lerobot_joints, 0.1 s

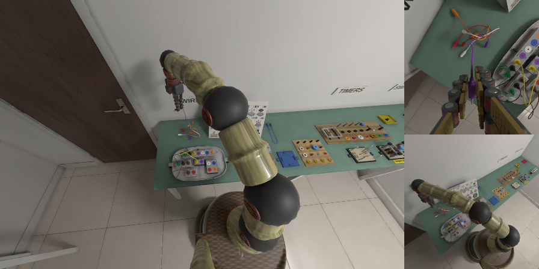R joints -27 18 36 51 0 74 -105, 650 318 345, 1 1 -100, -74 -67 -1, 11. Torso joints 274. Base. Camera 50 193 933, 55 -2 -83, -3 -100 0
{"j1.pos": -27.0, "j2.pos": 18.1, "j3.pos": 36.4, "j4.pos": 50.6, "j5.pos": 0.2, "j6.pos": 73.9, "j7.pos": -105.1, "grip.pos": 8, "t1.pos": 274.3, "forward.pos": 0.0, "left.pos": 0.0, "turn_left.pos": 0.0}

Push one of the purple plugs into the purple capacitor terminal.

{"j1.pos": -26.6, "j2.pos": 20.4, "j3.pos": 31.3, "j4.pos": 46.7, "j5.pos": 0.0, "j6.pos": 80.5, "j7.pos": -93.4, "grip.pos": 6, "t1.pos": 274.3, "forward.pos": 0.0, "left.pos": 0.1, "turn_left.pos": 0.0}
